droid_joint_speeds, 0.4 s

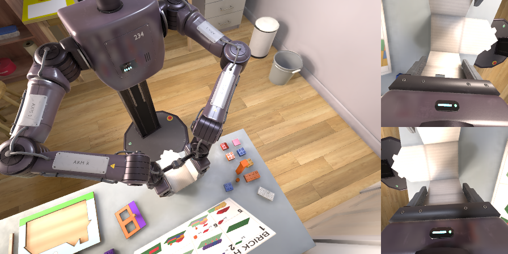R joints 79 44 -93 96 -72 -4 -122, 488 -154 61, 2 18 -98, 99 -12 0, 91. L joints 81 13 -95 76 -72 -1 55, 504 -24 61, -2 -18 -98, -99 11 0, 91. Torso joints 675. Base. Camera 707 -181 851, -40 29 -87, 61 79 -1

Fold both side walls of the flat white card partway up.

[0.01, -0.01, 0.00, -0.01, -0.02, 0.01, 0.01, 0.04, 0.00, 0.00, 0.00, -0.01, 0.00, 0.01, -0.02, 0.04, 0.000, 0.000, 0.000, 0.000]
